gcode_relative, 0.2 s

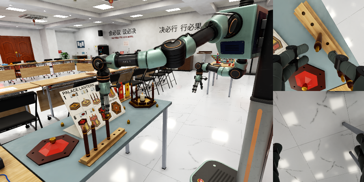R 453 -319 829, 0 0 -100, 0 100 0, 126, tips 0 -75 146, 12 74 147, -12 74 147. L 393 724 952, 6 -2 -100, -93 35 -6, 34, tips 0 26 145, 12 -25 147, -12 -25 146. Base. Camera -262 1065 1249, 74 -62 -28, -65 -76 -3

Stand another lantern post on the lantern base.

T2 G91 G1 X1.0 Y0.9 Z-21.1 A0.0 B0.0 C0.0 S26.0
T2 M100 (thumb) 0.0 -4.1 0.0
T2 M100 (index) 0.0 4.9 -0.1
T2 M100 (middle) 0.0 4.1 0.1
